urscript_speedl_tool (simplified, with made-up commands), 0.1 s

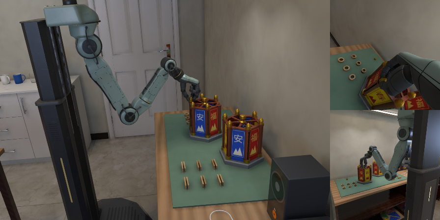R 113 544 1491, 6 100 2, 91 -6 41, 11, tips 20 41 147, 32 69 149, 8 72 149, -13 52 67. Base. Camera 774, -3 38 92, 100 7 0

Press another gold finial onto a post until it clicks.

speedl(in_tool([-0.001, 0.004, -0.013, 0.00, 0.00, 0.00]), a=5)
rq_move(255)
set_thumb([0.000, 0.000, 0.000])
set_index([0.000, 0.000, 0.000])
set_middle([0.000, 0.000, 0.000])
set_ring([0.000, 0.000, 0.000])
set_base([0.000, 0.000, 0.00])
